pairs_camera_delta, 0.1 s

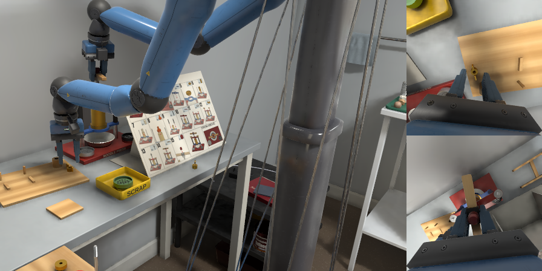R -362 -202 1348, -17 83 52, 85 -15 51, 27. L -420 72 1234, -6 93 37, -93 8 -36, 38. Base. Camera 595, 6 -93 -37

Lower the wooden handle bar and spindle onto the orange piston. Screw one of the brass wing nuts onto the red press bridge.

R: position x=-1 y=+7 z=+3 rotation rx=-0.2 ry=+0.1 rz=-0.3 grip=-27 | L: position x=-1 y=+0 z=+1 rotation rx=+0.0 ry=+0.0 rz=-0.1 | base forward=+0 left=+0 turn_left=+0.0
